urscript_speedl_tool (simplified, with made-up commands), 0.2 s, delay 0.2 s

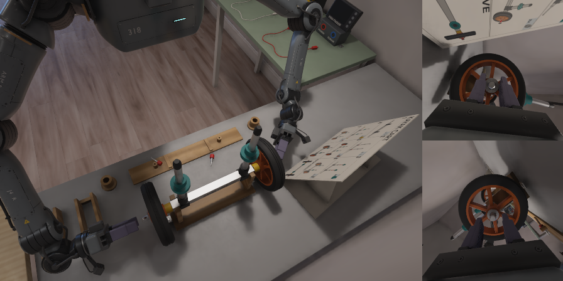R -199 767 183, 91 2 42, -23 87 45, 42. L 271 767 419, -39 7 -92, 5 -99 -9, 31. Base. Camera 885, 4 84 54, 100 -4 0

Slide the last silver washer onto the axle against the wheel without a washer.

right: speedl(in_tool([0.000, 0.000, 0.000, 0.00, 0.00, 0.00]), a=5)
right: rq_move(142)
left: speedl(in_tool([-0.025, -0.001, 0.026, 0.00, 0.00, 0.00]), a=5)
left: rq_move(254)
set_base([0.000, 0.000, 0.00])
